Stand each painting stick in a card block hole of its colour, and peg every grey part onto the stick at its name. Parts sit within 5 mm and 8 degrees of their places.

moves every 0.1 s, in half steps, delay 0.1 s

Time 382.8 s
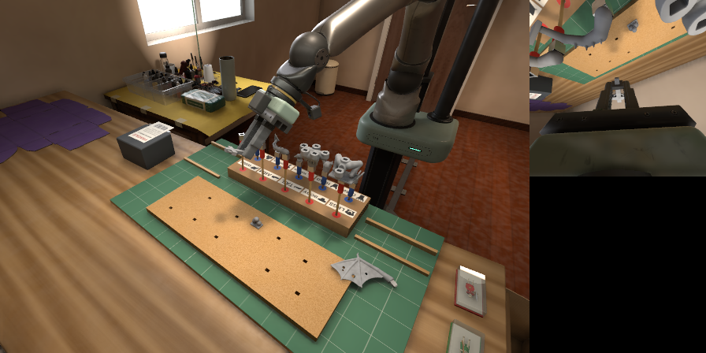C537 R487578371443573463543488411019e590505440

R511466528479500530500
R511470528479500530500
R509472529481500532500
R513476528483500531500
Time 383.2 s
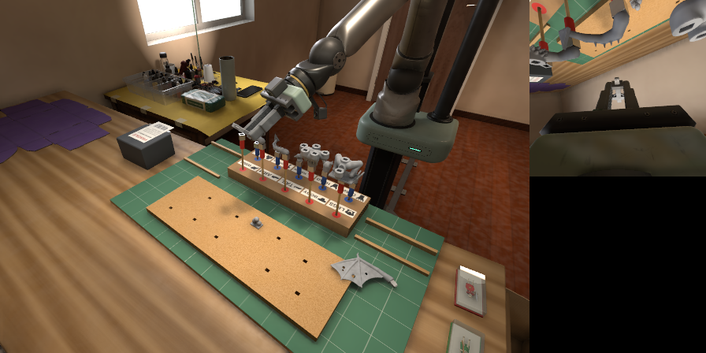C537 R490571378428551453546485412019e597497449

R514482531483500531500
R514486531484498533500
R514492531484496533500
R516498531486494533500
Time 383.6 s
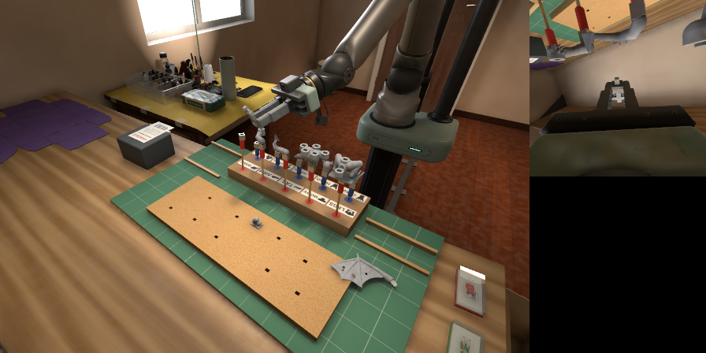C537 R493567385419526448550486415019e598494455

R517506533486492533500
R519512534486488533500
R521518534487486532500
R521526536487484530500
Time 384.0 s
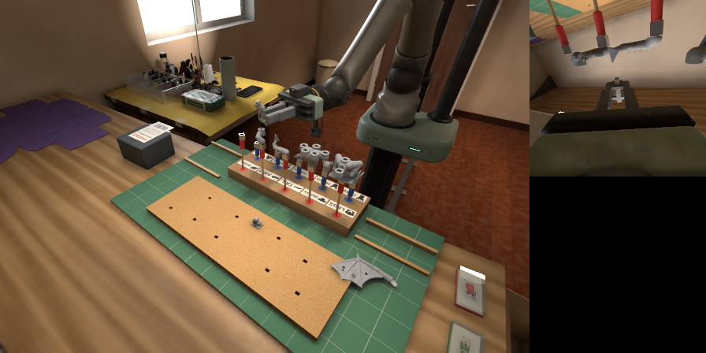C537 R498569392420501440559491420019e595496453

R523538535487482528500
R525548535488478526500
R525558533489476523500
R522564530490478519500
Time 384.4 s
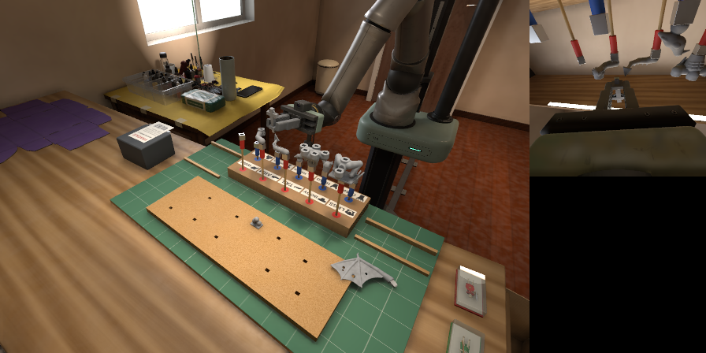C537 R503578400431480430572498430019e583506444

R516560521493484512500
R510550514495490505500
R503532505497494503500
R500518500
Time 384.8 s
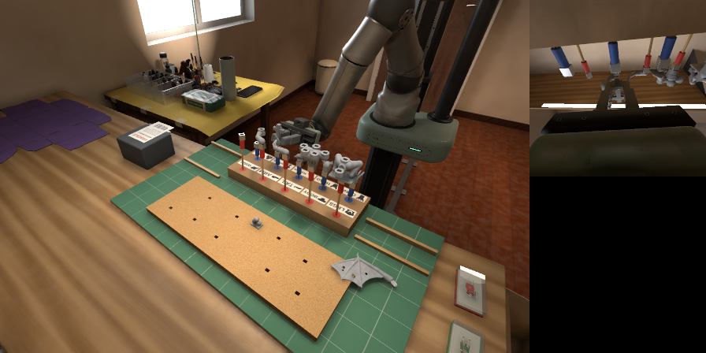C537 R506590404441472424579500438019e570521436

hold
hold
hold
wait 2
R502502500
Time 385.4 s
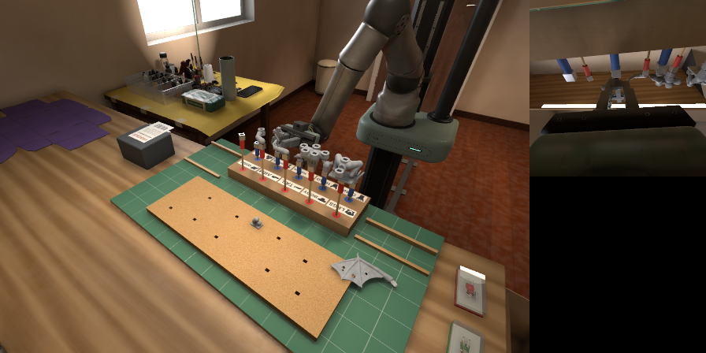C537 R506592404442471424579500439019e569524435

R502504500
R500508500
R500510500
R500512500
